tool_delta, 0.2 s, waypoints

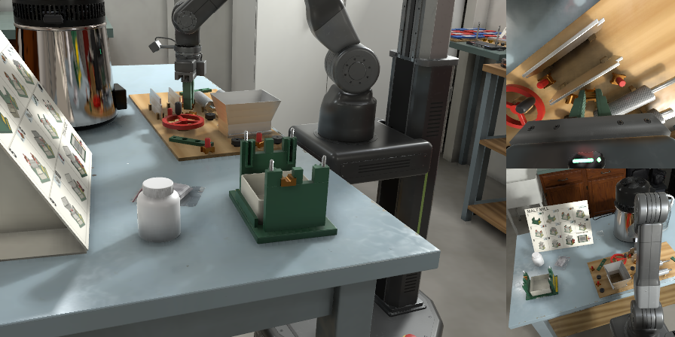R -159 392 1466, 0 100 0, 10 0 100, 19. Base. Camera 1256, 1 36 93, 100 -3 0

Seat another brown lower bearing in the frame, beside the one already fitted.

R499498464500500500481 B500500500
